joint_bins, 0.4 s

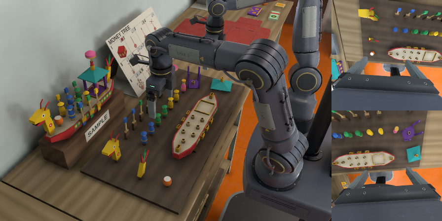R joints -10 16 11 98 -22 76 28, 418 -155 1049, 0 0 -100, 0 -100 0, 110. L joints -13 18 -1 87 -20 80 16, 458 205 1069, 0 0 -100, 0 -100 0, 110. Torso joints 488. Base. Camera 81 943 1746, 33 -68 -65, -90 -44 0

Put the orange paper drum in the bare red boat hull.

139 141 122 116 125 122 112 162 136 125 125 146 127 110 123 202 128 128 128 128
